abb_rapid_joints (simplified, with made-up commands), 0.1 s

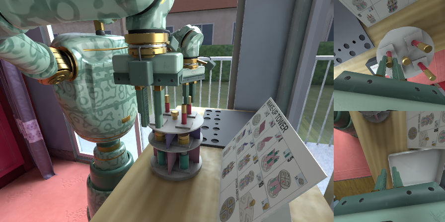R joints 129 48 -115 81 -107 114 -112, 532 -338 330, -1 0 -100, 97 23 -1, 17. L joints 115 10 -101 86 138 -101 -103, 477 -2 261, 0 0 -100, -47 -88 0, 16. Torso joints 322. Base. Camera 704 -593 469, -45 82 -37, 88 47 -4
T_ROB_R: MoveAbsJ [129.2,47.8,-114.7,81.1,-107.0,114.1,-111.6], v10, fine, tool0;
T_ROB_R: g_MoveTo 16.8;
T_ROB_L: MoveAbsJ [114.6,9.7,-100.6,85.8,138.3,-100.9,-103.2], v10, fine, tool0;
T_ROB_L: g_MoveTo 16.2;
Set_torso [321.5];
Set_base [0.0,0.0,0.0];

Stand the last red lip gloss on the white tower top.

T_ROB_R: MoveAbsJ [129.2,47.8,-114.7,81.0,-107.0,114.1,-111.6], v10, fine, tool0;
T_ROB_L: MoveAbsJ [114.5,9.7,-100.6,85.7,138.2,-100.8,-103.3], v20, fine, tool0;
T_ROB_L: g_MoveTo 29.2;
Set_base [0.0,-0.2,0.0];
